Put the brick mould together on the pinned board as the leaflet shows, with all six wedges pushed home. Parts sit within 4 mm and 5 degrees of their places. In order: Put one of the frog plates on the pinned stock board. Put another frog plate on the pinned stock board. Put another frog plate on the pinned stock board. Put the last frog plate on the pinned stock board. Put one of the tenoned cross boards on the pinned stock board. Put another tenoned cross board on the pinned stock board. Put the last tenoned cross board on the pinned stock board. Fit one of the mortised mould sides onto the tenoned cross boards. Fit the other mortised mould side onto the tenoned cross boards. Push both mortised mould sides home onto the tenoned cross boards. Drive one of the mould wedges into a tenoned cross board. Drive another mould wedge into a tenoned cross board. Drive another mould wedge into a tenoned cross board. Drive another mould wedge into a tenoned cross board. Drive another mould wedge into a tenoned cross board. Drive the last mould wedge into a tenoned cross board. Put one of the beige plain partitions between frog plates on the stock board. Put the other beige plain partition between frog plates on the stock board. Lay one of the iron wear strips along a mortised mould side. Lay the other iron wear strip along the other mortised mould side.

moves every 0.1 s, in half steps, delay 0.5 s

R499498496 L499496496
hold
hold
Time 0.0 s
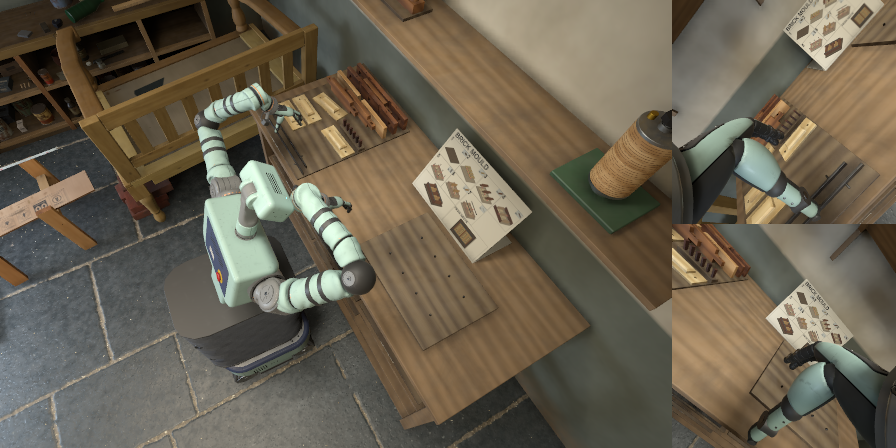C560 R500786424500600500590500543080t513490603i518589604m503590605e515742348 L456785521500600500410499457081t513510603i518411604m503410605e376784526

R499496498
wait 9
L497496499
L496492508499498496500
L495488523495492493500
L494486538494488489500e504522505
L491484554491486486500e510538509
L499496498500500500500e500498500
hold
hold
L498496494
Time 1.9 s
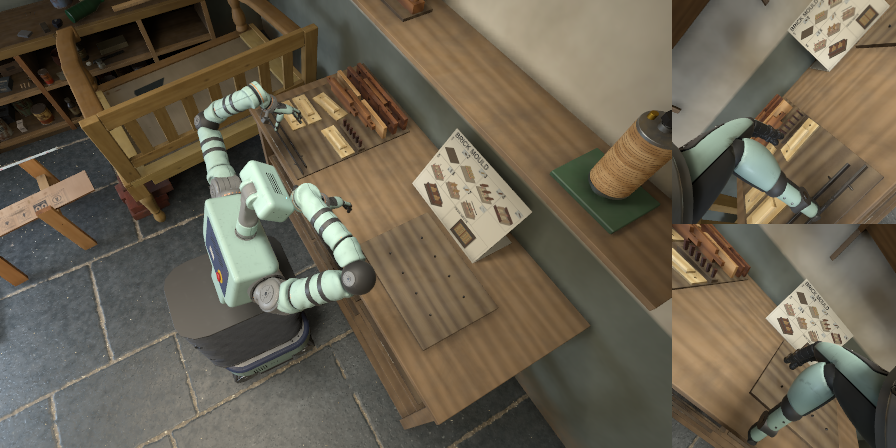C560 R500786424500600500590500543080t513490603i518589604m503590605e515742348 L455784525503600497411501453081t513510603i518411604m503410605e376787526

hold
hold
hold
R496498499504502505500
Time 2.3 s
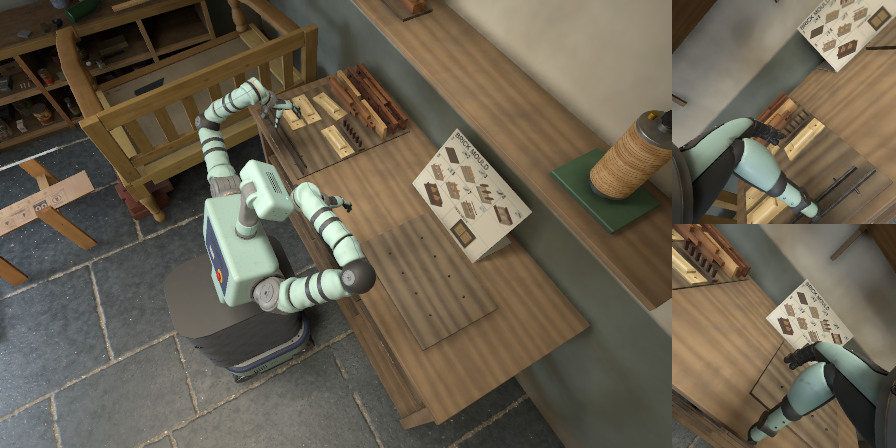C560 R500786424500600500590500543080t513490603i518589604m503590605e515742348 L455784527505600496412502452081t513510603i518411604m503410605e376787526

R492500507507506514500e507508502
R490502514511510524500e509510501
R484504521515514535500e511514502
R478502529520520546500e515520501
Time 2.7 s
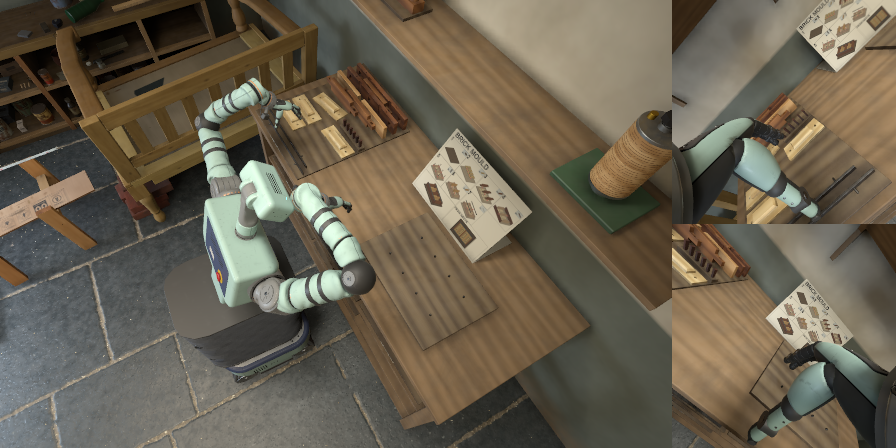C560 R500786424500600500590500543080t513490603i518589604m503590605e515742348 L455784527505600496412502452081t513510603i518411604m503410605e376787526

R474496535524526555500e518524502
R474486541526534567500e520528502
R475476549528542579500e522532501
R480462558528550592500e524538502
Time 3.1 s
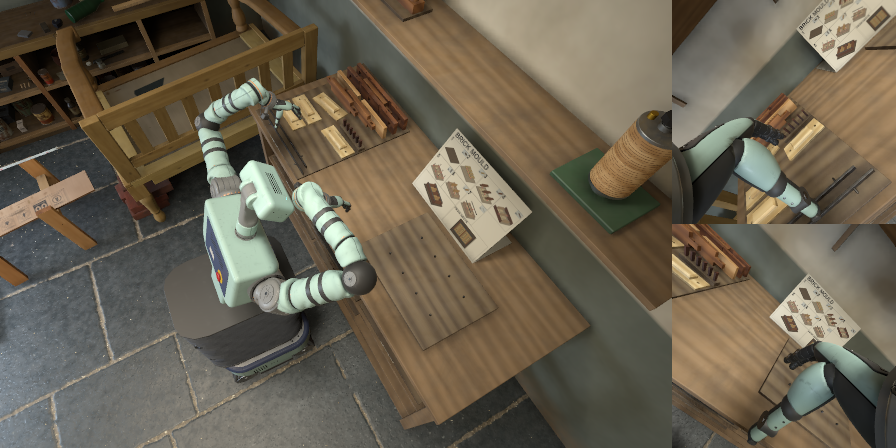C560 R498787427486599506592510538080t513490603i518589604m503590605e517744349 L455784526505600496412502452081t513510603i518411604m503410605e376787526

R490444563526558605500e523540500
R505428568524564617500e526546501
R521422571519568627500e526550508
R530428574510566636500e525552517
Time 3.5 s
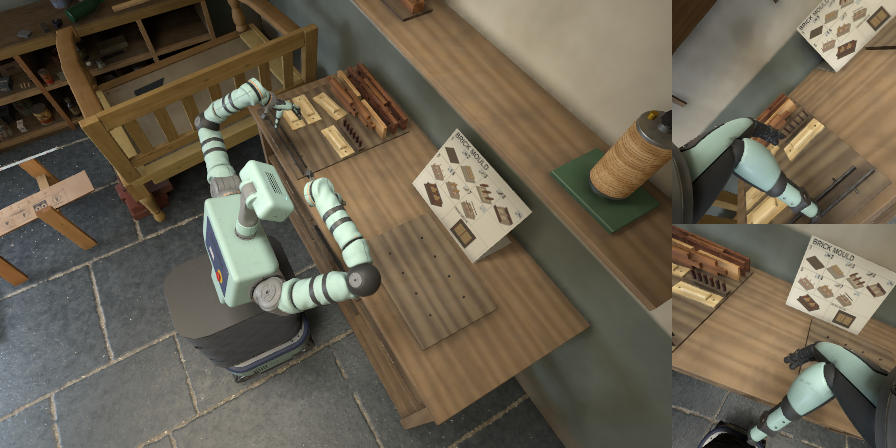C560 R491785437448580530585547522080t513490603i518589604m503590605e521749349 L455784526505600496412502452081t513510603i518411604m503410605e376787526

R536446578502560644500e528562531
R541464581494556651500
R553484579486552660500
R572492577486548664500
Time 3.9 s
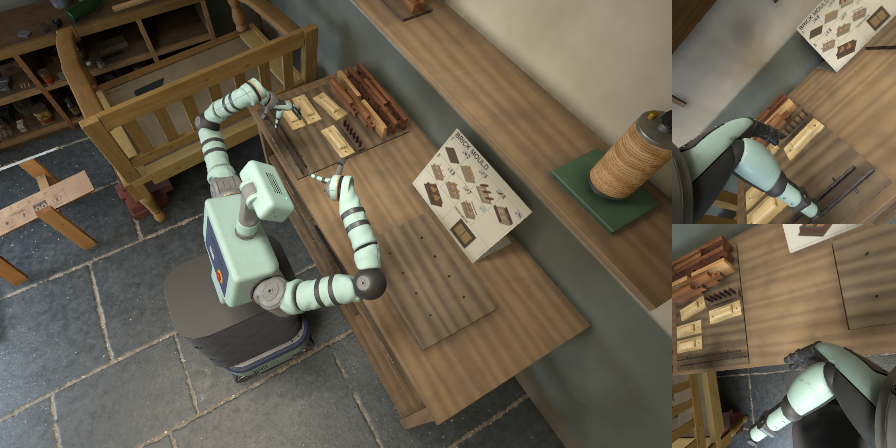C560 R490770453431516570530595507080t513490603i518589604m503590605e526758350 L455784527505600496412502452081t513510603i518411604m503410605e376787526

R590482570496546656500
R610460559511552638500
R625440541520558618500
R636434520522560605500
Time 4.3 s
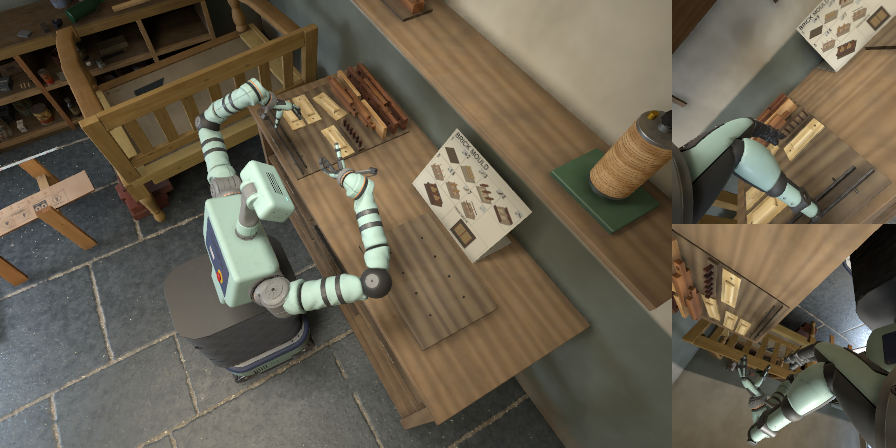C560 R500759472484467593431571513080t513490603i518589604m503590605e531771358 L455784527505600496412502452081t513510603i518411604m503410605e376787526

R642448499522562598500
R634472483519562597500
R619502471515560597500e480514558
R596530466509554592500
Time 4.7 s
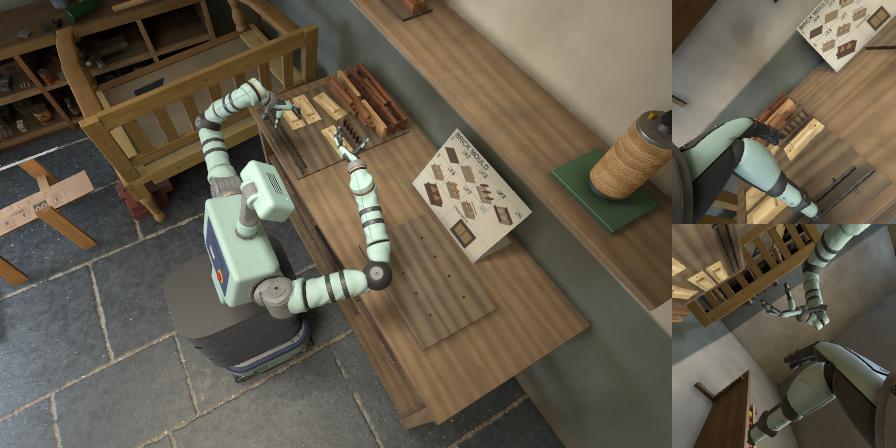C560 R524753487549487586415472544080t513490603i518589604m503590605e531781369 L455784527505600497412502452081t513510603i518411604m503410605e376787526

R570554465502548589500
R543568466495544582500
R520574467490538574500
R502574470485530567500
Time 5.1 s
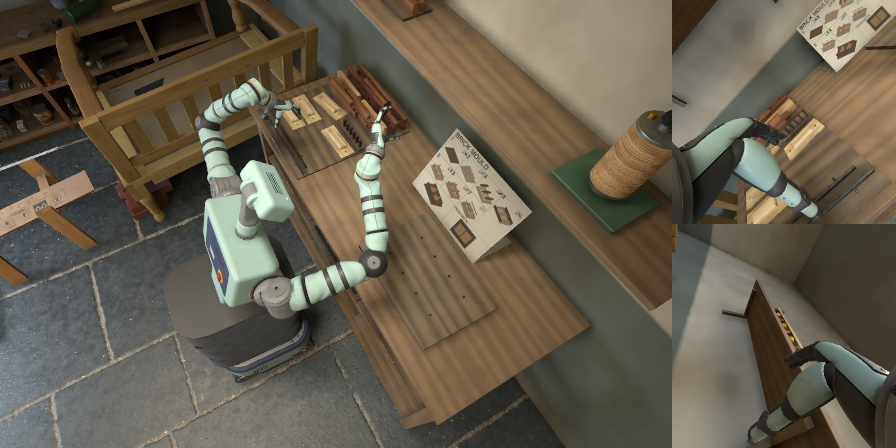C560 R556747486577528557484423561080t513490603i518589604m503590605e528782380 L455784526505600496412502452081t513510603i518411604m503410605e376787526

R488570472483524561500
R479562476483520553500
R473554478482514545500
R472544480481510536500
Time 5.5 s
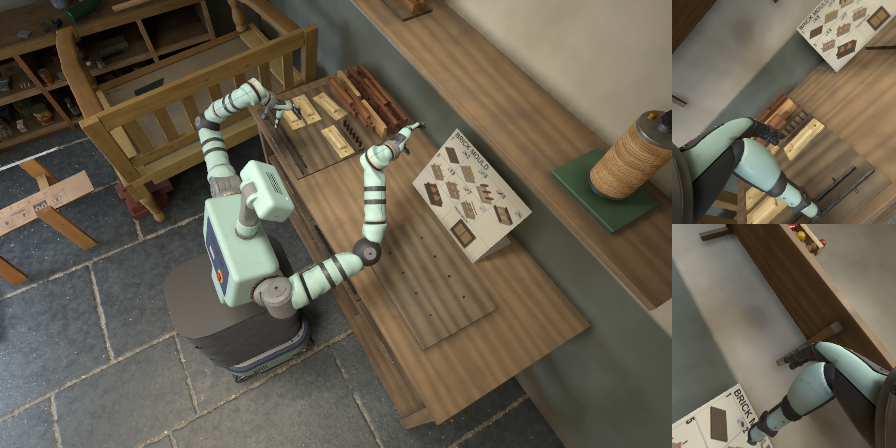C560 R569762478558575532554436555080t513490603i518589604m503590605e524783389 L455784527504600496412502452081t513510603i518411604m503410605e376787526

R474534481483506529500
R478524485487504524500
R483516489491502516500
R488510491494502508500
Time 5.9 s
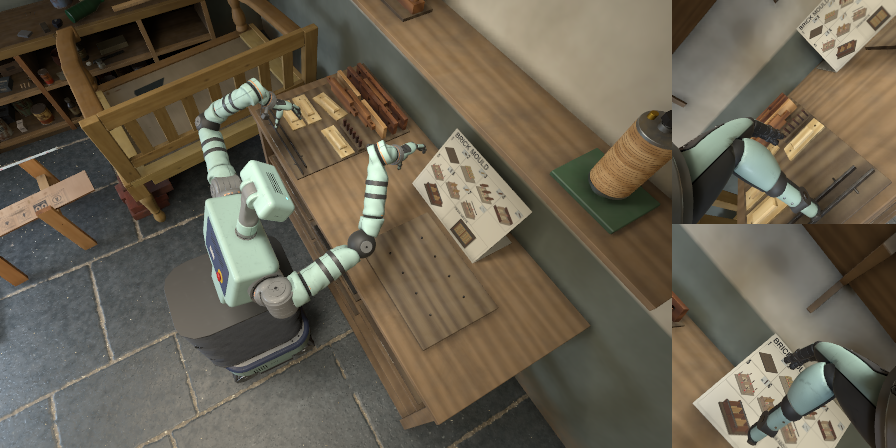C560 R566778473523596514583473549080t513490603i518589604m503590605e520783395 L455784527505600496412502452081t513510603i518411604m503410605e376787526

R495502493497502503500
R498498494
hold
hold
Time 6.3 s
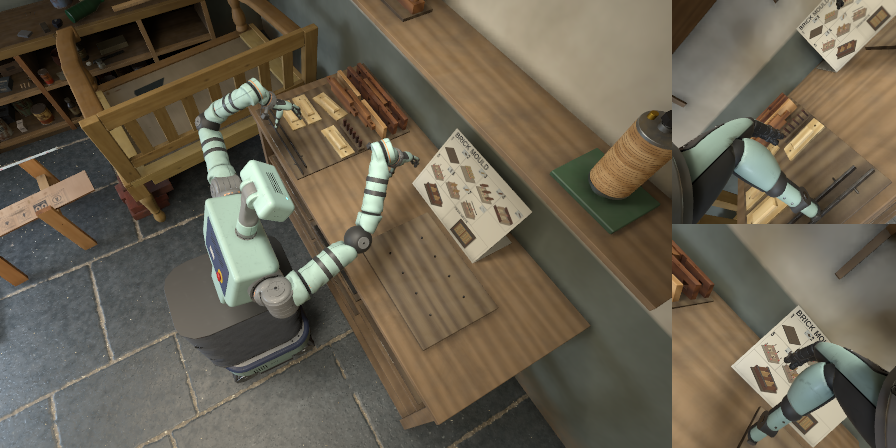C560 R560786469503600502588497547080t513490603i518589604m503590605e518783398 L455784527505600496412502452081t513510603i518411604m503410605e376787526

hold
hold
hold
R495494493
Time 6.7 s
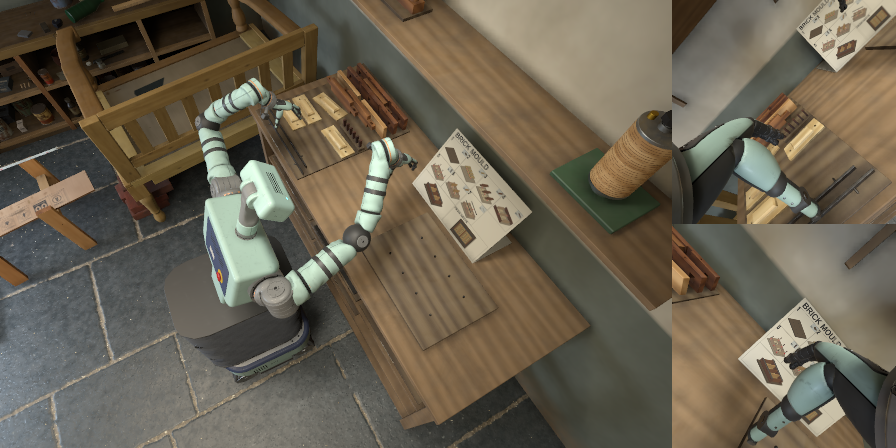C560 R559787469500600500589500546080t513490603i518589604m503590605e517783398 L455784527505600496412502452081t513510603i518411604m503410605e376787526

R495494491
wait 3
B500503500
B499511501
B498522502
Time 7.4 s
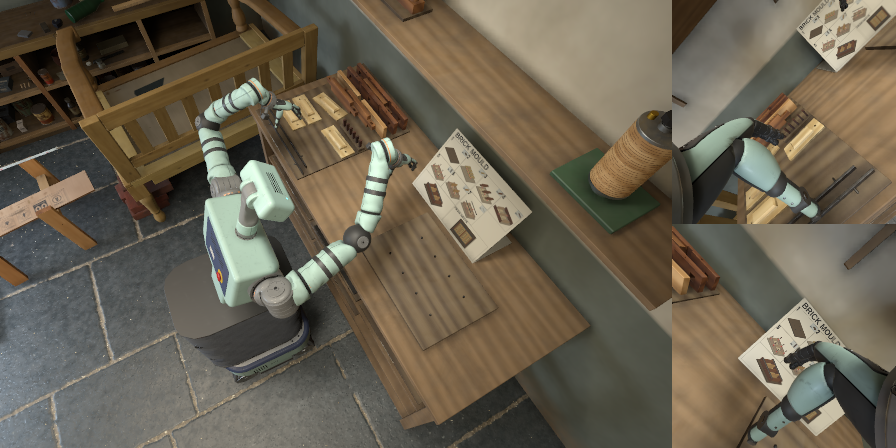C560 R559787468500600500589500546080t513490603i518589604m503590605e518783398 L455784526505600496412502452081t513510603i518411604m503410605e376787526

B496532502
B495540503
B495548504
B495555504
B494560504
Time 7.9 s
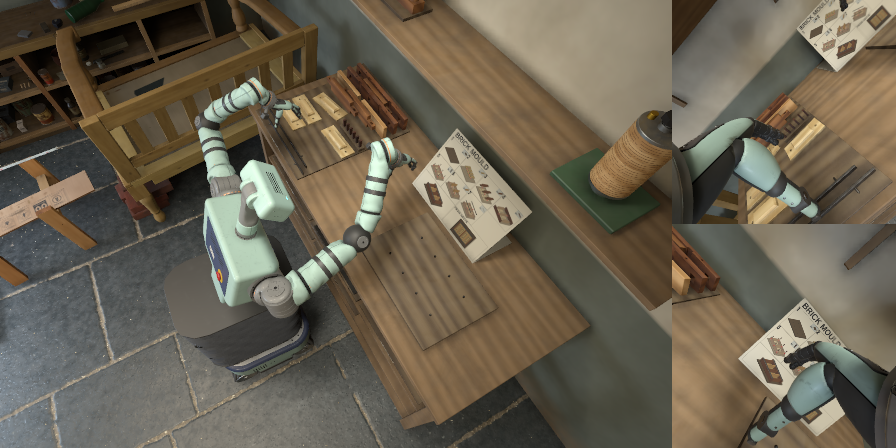C560 R558787470500600500589500546080t513490603i518589604m503590605e515783403 L454783528504600497412502452081t513510603i518411604m503410605e373787531

B493564505
B493566505
B493566505
B493565505
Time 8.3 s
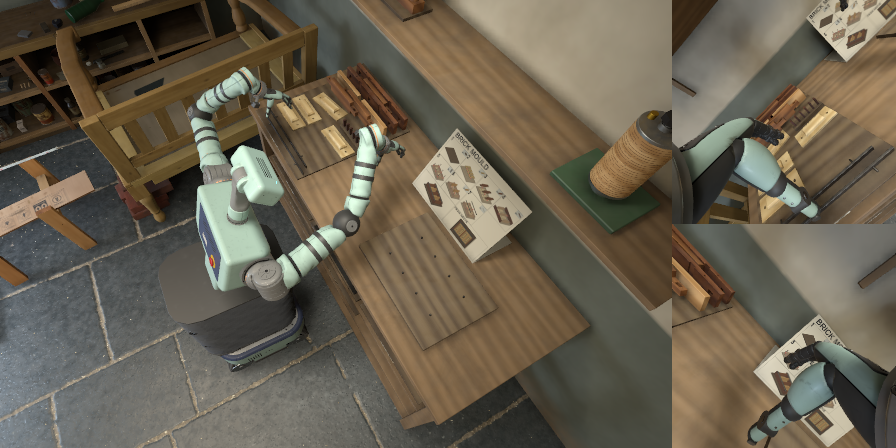C560 R546787489500600500588500547080t513490603i518589604m503590605e504783422 L442784546505600497413502451081t513510603i518411604m503410605e361787548

B493563505
B493559505
B494554504
B495547503
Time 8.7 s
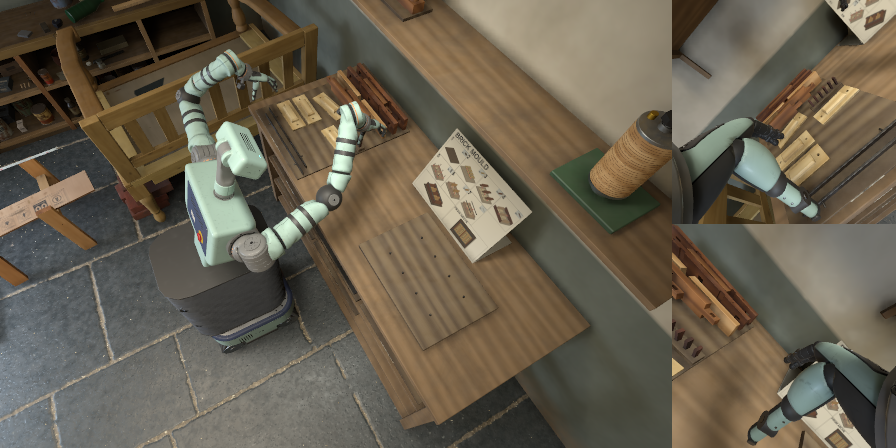C560 R530787516500600500588500548080t513490603i518589604m503590605e489783448 L425784571505600496413502450081t513510603i518411604m503410605e343787572

B496538503
B497529503
B498519502
B499509500
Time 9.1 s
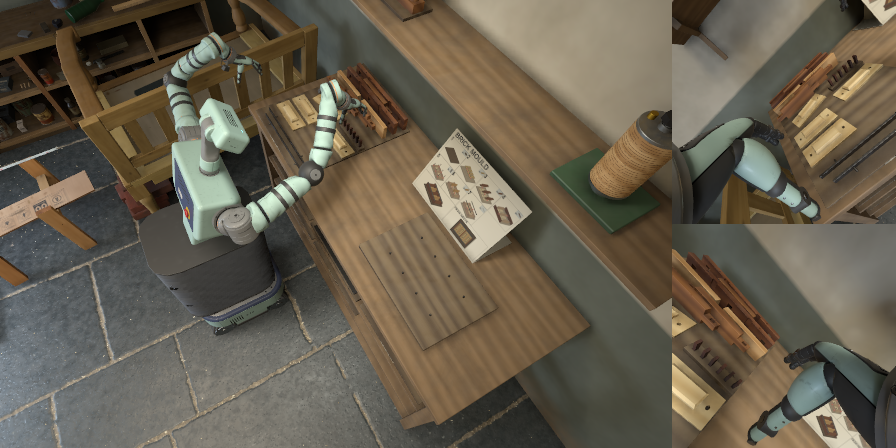C560 R514787541500600500587500550080t513490603i518589604m503590605e474783471 L408784595505600496414502449081t513510603i518411604m503410605e327787593

hold
hold
hold
hold
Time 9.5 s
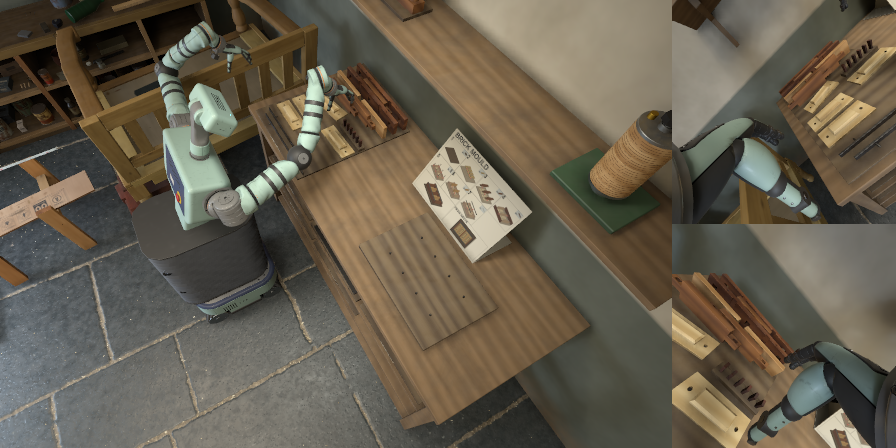C560 R504787555500600500586500550080t513490603i518589604m503590605e467784483 L398784608505600496415502448081t513510603i518411604m503410605e318786604

hold
Le508504504
R500498494 Le516514509
Le526518512
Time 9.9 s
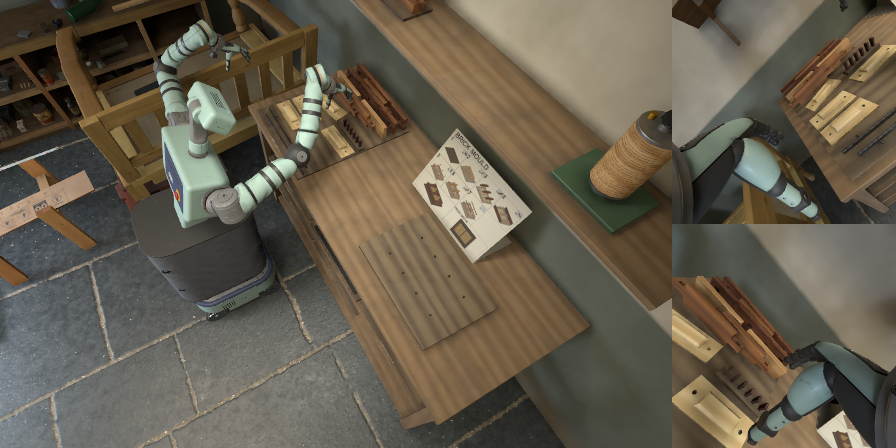C560 R504787555500600500586500550080t513490603i518589604m503590605e466783483 L398784608505600497414502448081t513510603i518411604m503410605e318787605

Le526526514
Le528524513
Re498498501 Le530524513
R496500495t500504501i500497501m500496500 L507498495t500497501i500503501m500504500e532520512
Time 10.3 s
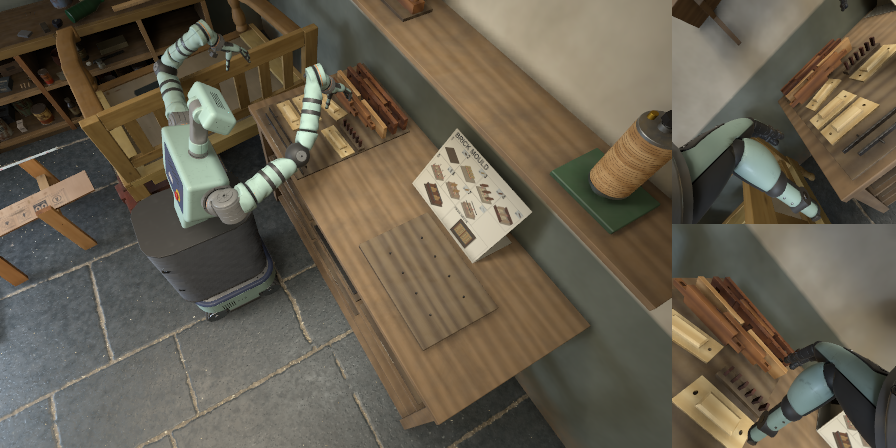C560 R503787556500600500586500550080t513490603i518589604m503590605e466783484 L397784609505600497415502448081t513510603i518411604m503410605e319789606

R498510494t500509501i500491501m500490500 L535508496t500491501i500509501m500509500e535504509
R500520494t500511501i500489501m500488500e504508499 L565520498501496502500t500488501i500511501m500512500e535488509
R500528494t500513500i500488500m500488500e504524494 L586526497t500488500i500512500m500512500e539474509
R496536495t500509500m500493500 L594528495502496499500t500489500i500511500m500512500e546470511
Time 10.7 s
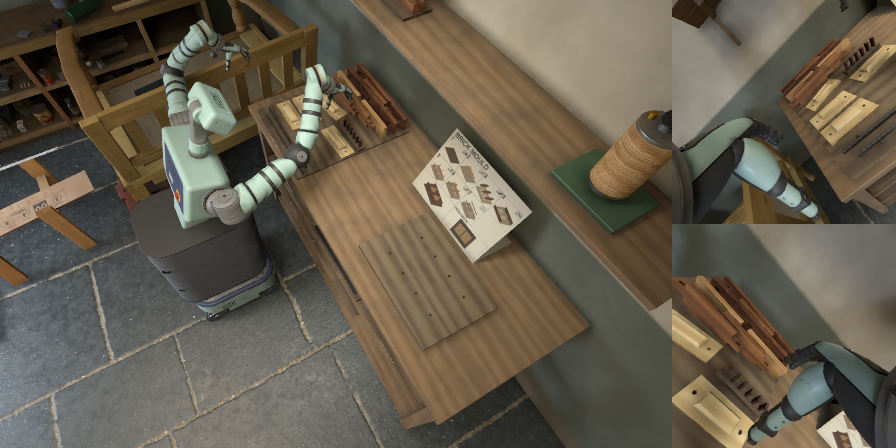C560 R504787556500600500586500550080t513490603i518589604m503590605e466783484 L397784609505600497415502448081t513510603i518411604m503410605e325794608

R499544496t500513500i500493500m500496500 L599532499502496499500t500495500i500503500m500502500e565486511
R501542496t500503500i500498500m500498500 L601530503501496497500m500501500e586510514
R496542495t500508500i500495500m500497500 L601530498501496497500t500497500i500503500m500503500e604530512
R496544495t500498500i500499500m500497500 L600532494502496499500t501483498i500511499m500507499e612542505
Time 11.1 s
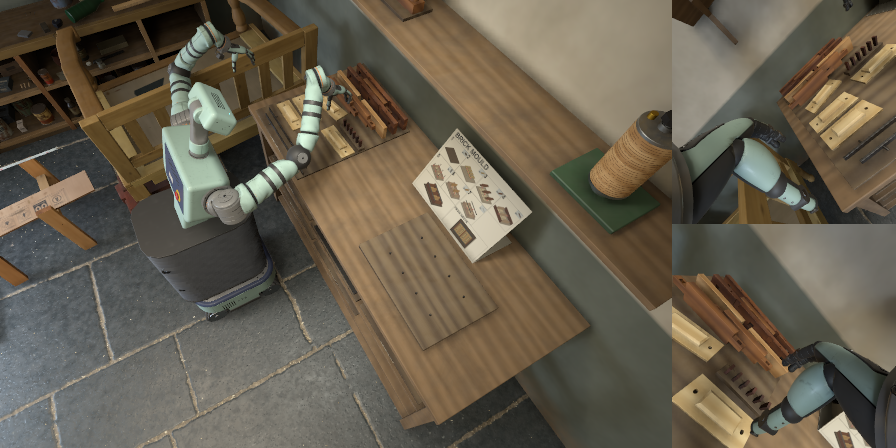C560 R504790555501600500587500550068t513499605i518579606m503580605e467787482 L408787609503600497415501447068t513501605i518421606m504420605e333791610

R498544494 L602530494502496499500t499500500i500499500m500501500e613542496
R498544494 L601530496502496499500t500501500i500500499m500501500e608540487
R499544496 L601532498502496499500i500497500e603540479
R497542497 L601532498502496499500t500502500i500501500e598536470
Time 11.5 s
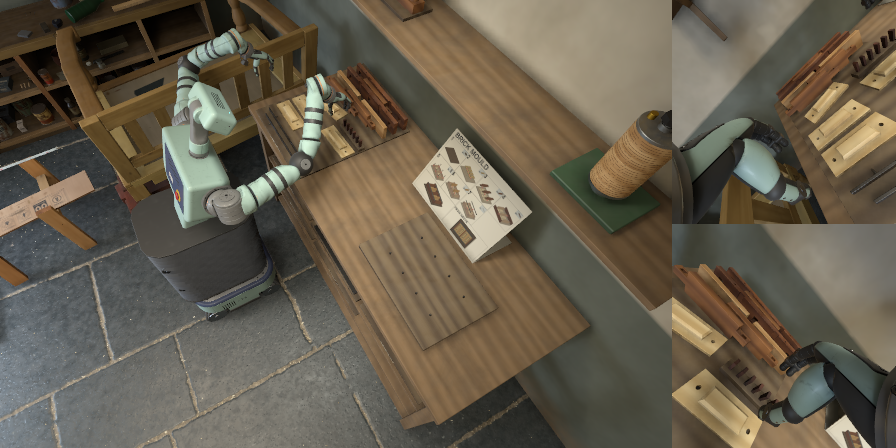C560 R504800555500600500586500550051t513509605i518572605m504574605e469796481 L429795610502600497417501444055t513494605i518426606m504426605e350790613

R496542495 L599532497502496499500e599538461
R498542494 L599532497502496499500e596534453
R499540496 L601534498502494499500
R499536496 L599536499
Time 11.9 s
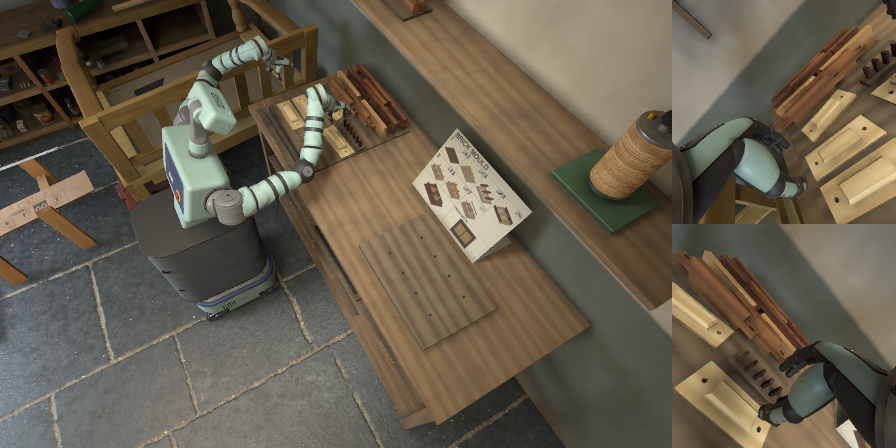C560 R504811555500600500586500550050t513508605i518571605m504572605e470803479 L451802610501600498419500441048t513490605i518430605m504429605e373798611

R498532494 L594542496504496499500
R496526495 L582550497504496499500
R497522497 L551564499
R497518497 L523572498
